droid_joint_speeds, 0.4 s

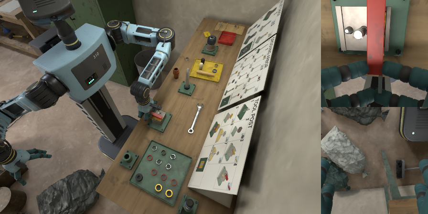R joints -64 26 89 140 -98 114 75, 123 -482 1017, 0 0 -100, 0 100 0, 112, tips 19 -66 131, 19 66 131, -19 66 131, -19 -66 131. L joints 88 21 -99 108 -94 86 3, 375 28 936, -1 9 -100, 9 -99 -9, 10, tips 19 14 108, 19 -13 109, -19 -5 107, -19 5 107. Torso joints 731. Base. Camera 757 -333 1741, -36 44 -83, 85 53 -9

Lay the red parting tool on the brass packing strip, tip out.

[0.00, 0.00, 0.00, 0.00, 0.00, 0.00, 0.00, 0.00, 0.000, 0.000, 0.000, 0.000, 0.000, 0.000, 0.000, 0.000, 0.000, 0.000, 0.000, 0.000, -0.01, -0.01, -0.01, 0.00, 0.00, 0.01, 0.01, 1.00, 0.000, 0.000, 0.000, 0.000, 0.000, 0.000, 0.000, 0.000, 0.000, 0.000, 0.000, 0.000, 0.000, 0.000, 0.000, 0.000]
